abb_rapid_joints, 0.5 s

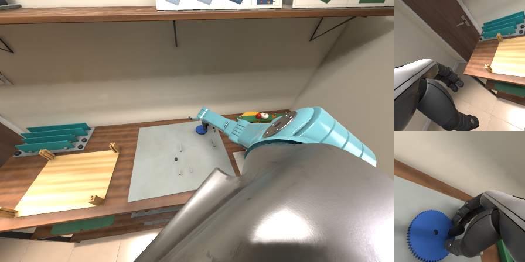R joints 25 37 -14 51 5 -57 70, 454 -585 42, 0 1 -100, 36 -93 -1, 33, tips 15 23 124, 24 71 125, 6 71 126. L joints 47 71 -14 122 65 -102 45, 412 401 463, 0 0 -100, -97 -26 0, 60, tips 15 -9 125, 23 -84 126, 7 -85 126. Torso joints 497. Base. Head -49 48. Camera 74 -59 703, 45 -51 -74, -75 -66 0
T_ROB_R: MoveAbsJ [24.6,36.7,-13.9,51.1,5.2,-57.2,70.3], vmax, fine, tool0;
T_ROB_R: g_MoveTo 33.3;
T_ROB_R: Set_thumb [14.7,22.7,124.5];
T_ROB_R: Set_index [23.7,71.0,125.4];
T_ROB_R: Set_middle [6.3,71.0,125.6];
T_ROB_L: MoveAbsJ [47.3,70.9,-13.9,121.6,64.6,-101.8,45.3], vmax, fine, tool0;
T_ROB_L: g_MoveTo 60.1;
T_ROB_L: Set_thumb [15.1,-9.1,124.5];
T_ROB_L: Set_index [23.4,-83.8,125.5];
T_ROB_L: Set_middle [6.5,-84.6,125.6];
Set_torso [497.4];
Set_base [0.0,0.0,0.0];
Set_head [-48.6,47.6];

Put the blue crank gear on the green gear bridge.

T_ROB_R: g_MoveTo 13.6;
T_ROB_R: Set_thumb [14.8,31.4,124.5];
T_ROB_R: Set_index [23.7,60.9,125.5];
T_ROB_R: Set_middle [6.3,58.8,125.7];
T_ROB_L: g_MoveTo 60.2;
T_ROB_L: Set_thumb [15.2,-9.1,124.5];
T_ROB_L: Set_index [23.4,-83.5,125.5];
T_ROB_L: Set_middle [6.6,-84.8,125.6];
